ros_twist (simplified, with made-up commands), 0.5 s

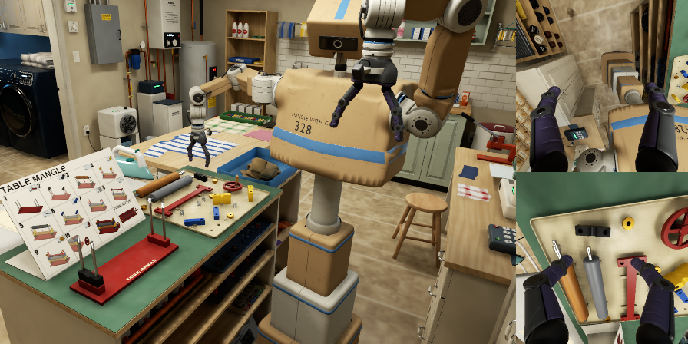R -11 -670 111, 0 1 -100, 1 100 1, 90, tips 0 -54 146, 0 53 147. L 339 230 521, 0 0 -100, 0 -100 0, 126, tips 0 75 146, 0 -74 147. Base. Camera 1100 520 725, -74 -56 -38, -62 79 4

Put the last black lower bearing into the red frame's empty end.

right_twist: {linear: {x: -0.057, y: -0.034, z: -0.066}, angular: {x: 0.00, y: 0.00, z: -0.05}}
right_gripper: {position: 0.091}
right_thumb: {thumb_x: 0.000, thumb_y: 0.000, thumb_z: 0.000}
right_index: {index_x: 0.000, index_y: 0.000, index_z: 0.000}
left_twist: {linear: {x: 0.000, y: -0.001, z: 0.000}, angular: {x: 0.00, y: 0.00, z: 0.00}}
left_gripper: {position: 0.126}
left_thumb: {thumb_x: 0.000, thumb_y: 0.000, thumb_z: 0.000}
left_index: {index_x: 0.000, index_y: 0.000, index_z: 0.000}
cmd_vel: {linear: {x: 0.000, y: 0.000}, angular: {z: 0.000}}
